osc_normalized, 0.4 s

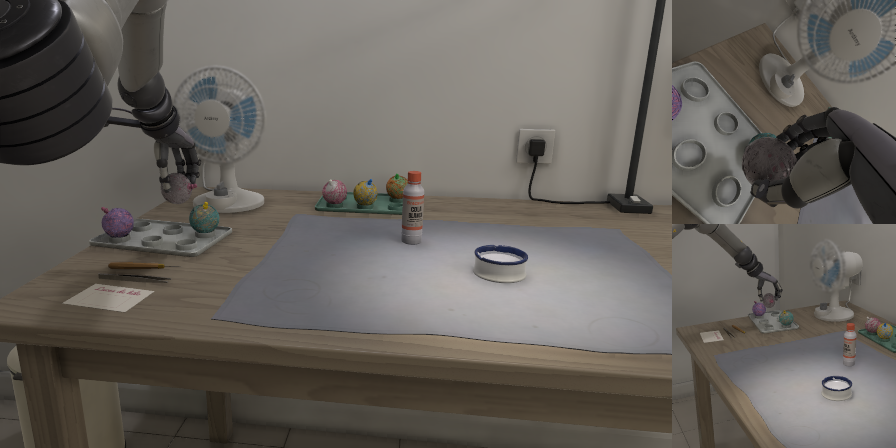R 634 -11 123, 0 0 -100, 99 -10 0, 44, tips 13 12 105, 18 69 105, 4 68 106, -10 63 102. Camera -308 -443 355, 94 14 -30, 14 -99 0

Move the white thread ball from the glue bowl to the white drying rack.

[0.023, 0.255, -0.070, 0.000, 0.000, 0.000, 0.02, 0.000, 0.000, 0.000, 0.000, 0.000, 0.000, 0.000, 0.000, 0.000, 0.000, 0.000, 0.000]
